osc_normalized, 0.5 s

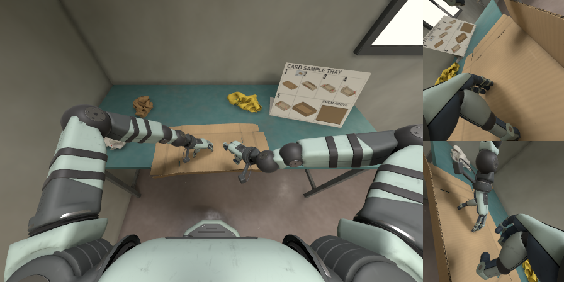R 428 -80 920, 21 16 -96, 77 59 26, 28, tips 13 11 91, 13 68 91, 5 36 63, -9 34 55. L 504 43 812, 3 -2 -100, -40 92 -3, 81, tips 13 11 102, 18 -89 104, 3 -90 105, -11 -90 102. Base. Head 0 55. Camera 122 0 1464, 57 0 -82, 0 -100 0

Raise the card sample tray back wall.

[-0.002, 0.002, 0.001, 0.000, 0.000, 0.000, 0.29, 0.000, 0.000, 0.000, 0.000, 0.000, 0.000, 0.000, 0.000, 0.000, 0.000, 0.000, 0.000, -0.035, 0.010, 0.002, 0.000, 0.002, -0.004, -0.82, 0.000, 0.000, 0.000, 0.000, 0.000, 0.000, 0.001, 0.006, -0.002, 0.000, 0.000, 0.000, 0.026, -0.021, 0.009, 0.000, 0.000]
